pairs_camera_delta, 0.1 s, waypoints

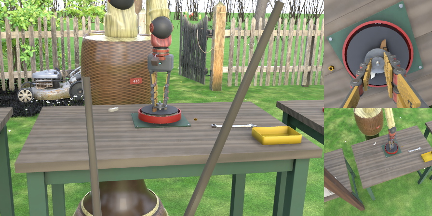R -8 -29 1520, -2 96 27, -98 -7 19, 25. Base. Camera 455, 2 -96 -27

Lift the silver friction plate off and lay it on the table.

position x=+0 y=-16 z=-6 rotation rx=-0.2 ry=+0.0 rz=+0.1 grip=-8 | base forward=+0 left=+0 turn_left=+0.0
